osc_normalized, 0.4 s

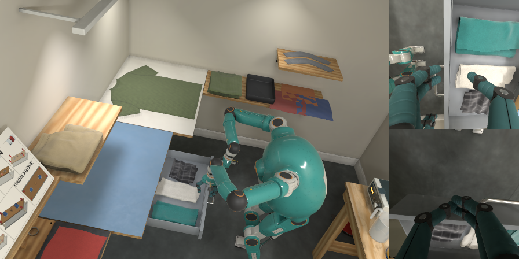R 376 -73 778, 21 0 -98, -17 99 -3, 0, tips 0 -3 144, 12 3 145, -12 3 145. L 448 177 861, 8 0 -100, 100 0 8, 50, tips 0 34 145, 12 -33 147, -12 -33 147. Base. Camera 528 1424 2351, 3 -77 -64, -98 -14 13

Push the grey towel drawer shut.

[0.030, 0.000, -0.189, 0.051, -0.056, -0.212, 1.00, 0.000, -0.038, 0.018, 0.000, 0.024, 0.015, 0.000, 0.019, 0.011, 0.000, 0.030, 0.009, 0.000, 0.000, 0.000, 0.21, 0.000, 0.000, 0.000, 0.000, 0.000, 0.000, 0.000, 0.000, 0.000, 0.000, 0.000, 0.000]
